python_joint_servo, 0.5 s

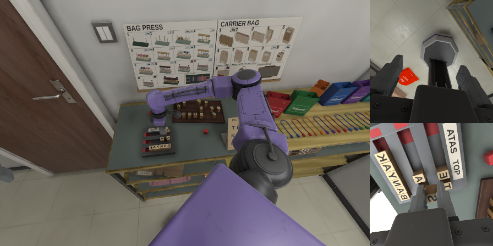R joints 94 62 72 106 -66 -90 25, 483 -286 98, 0 0 -100, 71 -70 0, 21. L joints 152 41 54 105 99 110 -166, 427 176 406, 0 0 -100, 0 -100 0, 94. Torso joints 777. Head -46 51. Camera 103 -55 687, 44 -45 -78, -72 -69 0
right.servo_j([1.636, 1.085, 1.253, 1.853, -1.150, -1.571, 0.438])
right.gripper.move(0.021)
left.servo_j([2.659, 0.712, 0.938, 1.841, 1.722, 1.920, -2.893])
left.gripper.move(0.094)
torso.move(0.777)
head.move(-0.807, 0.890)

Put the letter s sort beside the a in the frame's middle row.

right.servo_j([1.616, 0.959, 1.244, 1.823, -1.170, -1.530, 0.422])
right.gripper.move(0.000)
left.servo_j([2.659, 0.712, 0.939, 1.842, 1.722, 1.919, -2.892])
